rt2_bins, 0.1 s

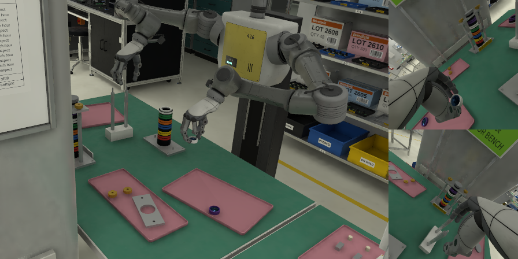R 579 -195 245, 0 0 -100, 100 -4 0, 57, tips 13 14 134, 26 88 135, 7 88 135, -11 43 71. L 568 170 141, 1 0 -100, -99 17 -1, 27, tips 15 -28 134, 26 -71 135, 6 -72 136, -11 -47 60. Base. Camera 1483 1000 755, -67 -61 -43, -70 71 9

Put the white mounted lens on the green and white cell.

0 128 128 128 128 128 128 114 128 128 128 128 128 128 128 128 128 128 128 128 123 110 134 128 128 128 225 128 128 128 128 128 128 128 128 128 128 128 128 128 128 128
